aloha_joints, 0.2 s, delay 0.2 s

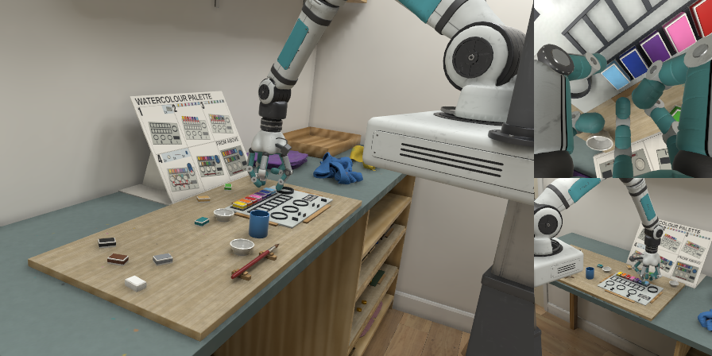R joints 8 49 99 1 32 -21, 599 -69 52, 1 1 -100, 98 21 1, 36, tips 0 -41 146, 26 -8 108, 11 15 147, -11 15 147, -26 -8 109. Torso joints 779. Base. Camera -186 875 406, 62 -74 -27, -75 -65 9
[0.131, 0.859, 1.724, 0.013, 0.551, -0.359, 0.23, 0.000, -0.041, 0.146, 0.026, -0.008, 0.108, 0.011, 0.015, 0.147, -0.011, 0.015, 0.147, -0.026, -0.008, 0.109, 0.779, 0.000, 0.000, 0.000]

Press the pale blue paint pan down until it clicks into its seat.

[0.125, 0.884, 1.676, 0.064, 0.517, -0.404, 0.23, 0.000, -0.041, 0.146, 0.025, -0.008, 0.108, 0.011, 0.015, 0.147, -0.011, 0.015, 0.147, -0.026, -0.008, 0.108, 0.778, 0.000, 0.000, 0.000]
